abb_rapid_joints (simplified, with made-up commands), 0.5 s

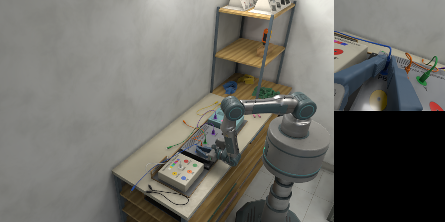R joints -27 80 114 -136 92 8, 584 92 88, 95 -29 -14, -29 -96 2, 8. Torso joints 337. Base. Camera 332 1505 1325, 26 -79 -55, -95 -30 -2
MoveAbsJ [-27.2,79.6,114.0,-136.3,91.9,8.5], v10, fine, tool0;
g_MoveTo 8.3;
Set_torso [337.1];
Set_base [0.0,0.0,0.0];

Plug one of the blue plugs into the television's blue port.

MoveAbsJ [-27.0,78.2,115.5,-136.6,91.3,8.7], v20, fine, tool0;
g_MoveTo 16.3;
Set_base [0.1,0.1,0.0];
